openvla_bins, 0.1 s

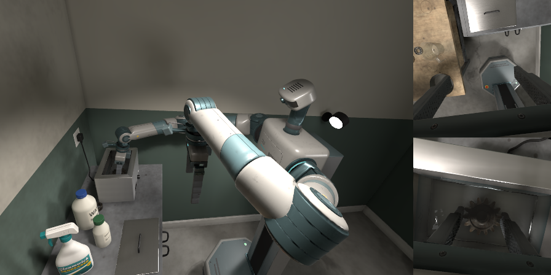R -497 205 1146, -29 84 45, -19 -52 83, 71. L -48 151 662, -12 86 50, -19 -52 83, 128. Camera 906, 12 -86 -50

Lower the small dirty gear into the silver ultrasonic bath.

128 130 129 128 128 128 121 128 128 128 128 128 128 255
